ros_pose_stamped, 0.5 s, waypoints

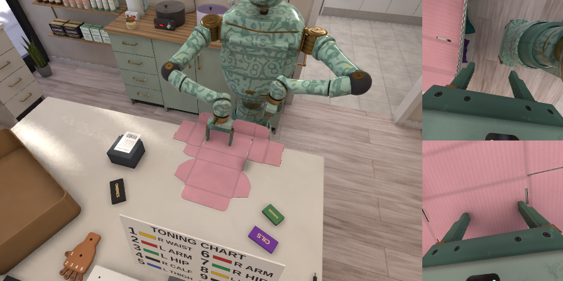R 474 -88 16, 20 0 -98, -2 -100 0, 101. L 303 104 57, 0 -18 -98, -100 2 0, 72. Base. Camera 1247 109 938, -63 -19 -76, -28 96 -1
right_pose: {position: {x: 0.4744, y: -0.0880, z: 0.0163}, orientation: {x: 0.995, y: -0.012, z: 0.099, w: 0.001}}
right_gripper: {position: 0.1012}
left_pose: {position: {x: 0.3026, y: 0.1039, z: 0.0567}, orientation: {x: 0.698, y: -0.711, z: 0.063, w: 0.062}}
left_gripper: {position: 0.0722}
base: {forward: 0.0000, left: 0.0000, turn_left: 0.000}

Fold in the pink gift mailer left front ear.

right_pose: {position: {x: 0.4722, y: -0.0895, z: 0.0029}, orientation: {x: 0.996, y: -0.006, z: 0.094, w: 0.002}}
right_gripper: {position: 0.1019}
left_pose: {position: {x: 0.3520, y: 0.1159, z: 0.0577}, orientation: {x: 0.691, y: -0.718, z: 0.063, w: 0.063}}
base: {forward: 0.0001, left: 0.0000, turn_left: 0.000}
